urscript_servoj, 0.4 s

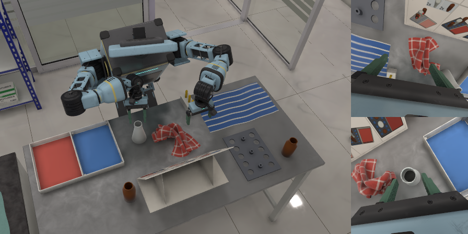R joints 141 32 -90 135 83 -100 118, 416 -126 988, 48 -14 -87, -29 -96 0, 62. L joints 147 25 -100 78 113 -96 52, 567 146 1051, 0 0 -100, 0 -100 0, 110. Torso joints 350. Base. Camera 1432 -422 2361, -55 28 -79, 41 91 4
servoj([2.4613, 0.5549, -1.5728, 2.3591, 1.4470, -1.7452, 2.0574]) # right
rq_move(111) # right
servoj([2.5693, 0.4447, -1.7446, 1.3673, 1.9665, -1.6816, 0.9088]) # left
rq_move(0) # left
set_torso([0.350])
set_base([0.000, 0.000, 0.0000])

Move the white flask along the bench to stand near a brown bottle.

servoj([2.3946, 0.5727, -1.6336, 2.3482, 1.3328, -1.7120, 2.0355]) # right
servoj([2.5697, 0.4454, -1.7445, 1.3685, 1.9667, -1.6816, 0.9094]) # left
set_base([0.000, 0.000, 0.0001])
